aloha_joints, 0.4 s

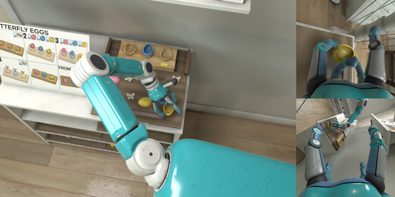R joints 46 48 -3 101 124 -84 27, 426 -189 382, -9 95 -29, 90 20 38, 126, tips 0 -73 123, 72 0 123, 0 72 123, -72 0 123. L joints 89 71 -123 105 -22 48 -119, 340 250 65, -32 -64 -70, -32 -62 71, 45, tips 0 76 123, 32 0 125, 0 17 79, -32 0 125. Torso joints 440. Base. Camera -126 234 1221, 39 9 -92, 26 -97 1
[1.560, 1.242, -2.152, 1.836, -0.390, 0.834, -2.081, 0.36, 0.000, 0.076, 0.123, 0.032, 0.000, 0.125, 0.000, 0.017, 0.079, -0.032, 0.000, 0.125, 0.808, 0.845, -0.052, 1.766, 2.166, -1.473, 0.478, 1.00, 0.000, -0.073, 0.123, 0.072, 0.000, 0.123, 0.000, 0.072, 0.123, -0.072, 0.000, 0.123, 0.440, 0.000, 0.000, 0.000]

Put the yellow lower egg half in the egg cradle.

[1.590, 1.332, -2.166, 1.888, -0.322, 0.716, -1.972, 0.36, 0.000, 0.076, 0.123, 0.024, 0.000, 0.123, 0.000, 0.017, 0.079, -0.022, 0.000, 0.123, 0.807, 0.845, -0.052, 1.765, 2.165, -1.474, 0.476, 1.00, 0.000, -0.073, 0.123, 0.072, 0.000, 0.123, 0.000, 0.072, 0.123, -0.072, 0.000, 0.123, 0.441, 0.000, 0.000, 0.000]
